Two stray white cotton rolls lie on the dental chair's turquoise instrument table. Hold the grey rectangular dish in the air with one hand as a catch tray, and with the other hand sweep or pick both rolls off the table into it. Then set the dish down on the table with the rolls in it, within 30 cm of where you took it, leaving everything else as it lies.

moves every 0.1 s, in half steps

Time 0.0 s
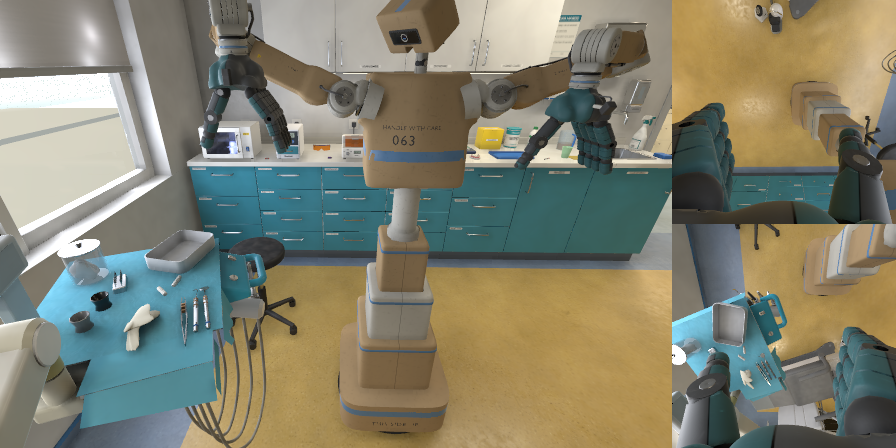C527 R448539445500600499600500495156t500404681i543593684m514593684r486593684l457593684e430487526 L652557455501600501400501505156t500597680i543407683m514407683r486407683l457407683e714494508

R501498508 L504498505t500499500i500501500m500501500r500501500l500501500
R498498505t500506500i500494500m500494500r500494500l500494500 Lt500495500i500505500m500505500r500505500l500505500
R492496503498500501500t500511500i500489500m500489500r500489500l500489500e492514496 Le500500500
R490494501496500499500t500511500i500489500m500489500r500489500l500489500e482538489 L506498506t500495500i500505500m500505500r500505500l500505500e499490504
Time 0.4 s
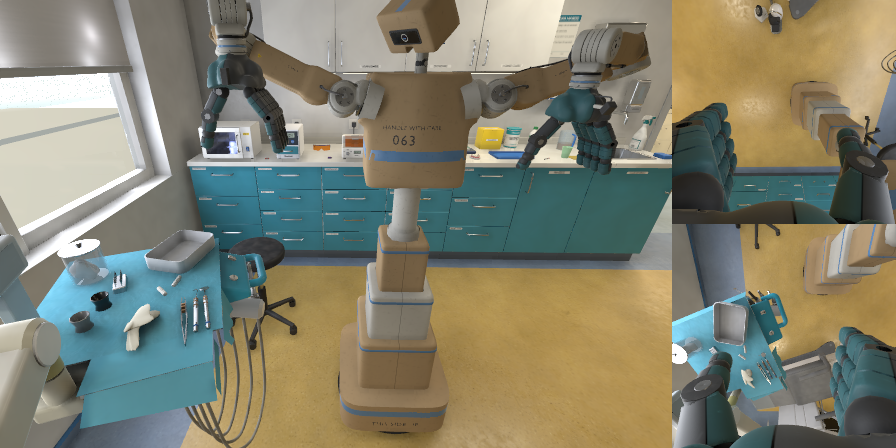C527 R447539445501600498600499495149t500411682i543585684m514585684r486585684l457585684e430487526 L652558455500600501400500505155t500592681i543411684m514411684r486411684l457411684e715496508

R487496498t500510499i500489499m500489499r500489499l500489499e487532492 Lt500496500i500505500m500505500r500505500l500505500
R488498502t500509499i500489500m500489500r500489500l500489500e494520496 Lt500496500
Rt500510499i500489500m500489500r500489500l500489500 Lt500497501i500501500m500501500r500501500l500501500
Rt500510499i500488500m500488500r500488500l500488500 Lt500489503i500504501m500504501r500504501l500504501
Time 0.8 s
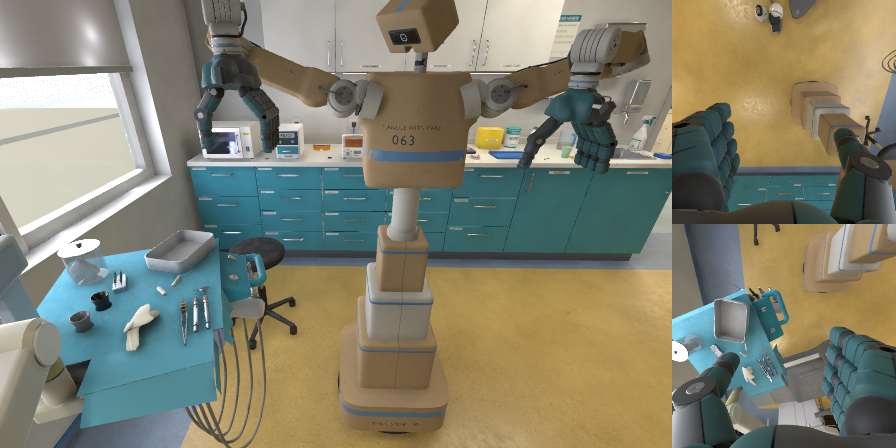C527 R445539443501600497600499495128t500420681i543574684m514574684r486574684l457574684e428492524 L651557455501600501400501505148t500589681i543415684m514415684r486415684l457415684e714495508

Rt500510500i500489500m500489500r500489500l500489500 Lt500499500i500501500m500501500r500501500l500501500
Rt500511500i500489500m500489500r500489500l500489500 Lt500493502i500503501m500503501r500503501l500503501
Rt500511500i500489500m500489500r500489500l500489500 Lt500503498i500499499m500499499r500499499l500499499
Rt500511500i500489500m500489500r500489500l500489500 Lt500499500i500501500m500501500r500501500l500501500
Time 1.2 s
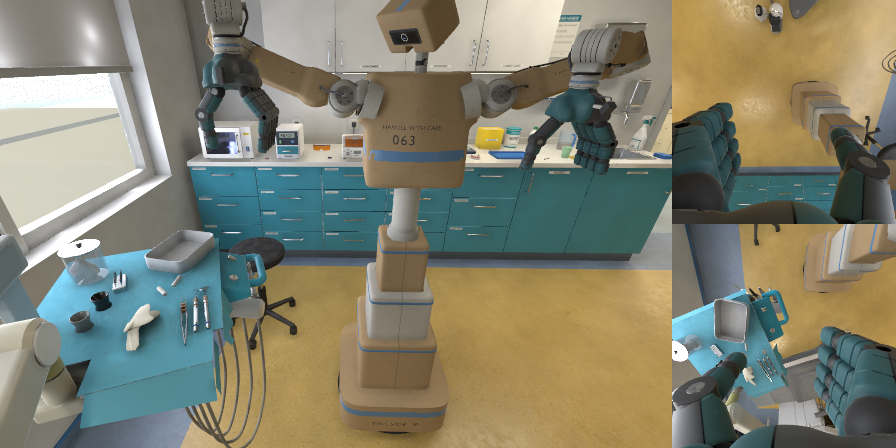C527 R445539443501600497600499495102t500432681i543560684m514560684r486560684l457560684e428492524 L652557455501600501400501505142t500584682i543417684m514417684r486417684l457417684e714495508

R498498507498500501500t500511500i500489500m500489500r500489500l500489500 Lt500505498i500498499m500498499r500498499l500498499
R492498503497500499500t500511500i500488500m500488500r500488500l500488500 Lt500503499i500499500m500499500r500499500l500499500
R479496495495502498500t500511500i500488500m500488500r500488500l500488500e494514496
R464494487492502496500t500511500i500488500m500488500r500488500l500488500e491524493 Lt500501499e501496502
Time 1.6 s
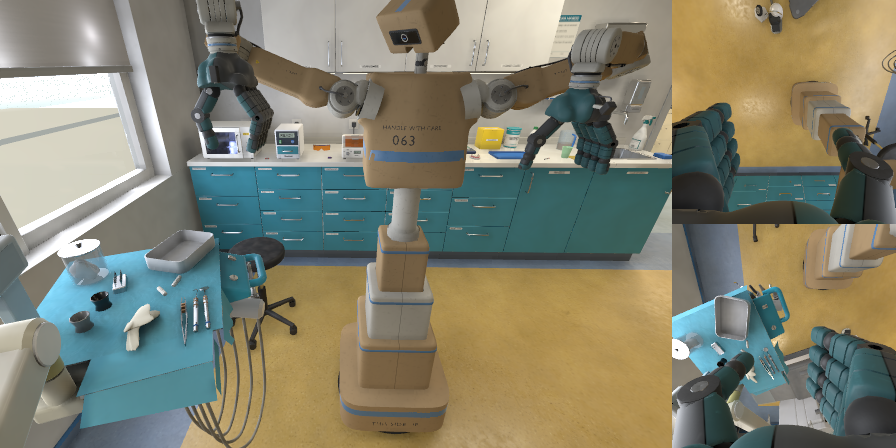C527 R442538441502600495600498494077t500443681i543546684m514546684r486546684l457546684e428493524 L652558455501600501400501505145t500587681i543416684m514416684r486416684l457416684e714495508

R448496480490502497500t500511500i500488500m500488500r500488500l500488500e489528487
R435500476490504497500t500512500i500488500m500488500r500488500l500488500e488536489
R421504475488504496500t500512500i500487500m500487500r500487500l500487500e485542482
R411510476488506496500t500512500i500489500m500489500r500489500l500489500e486548479
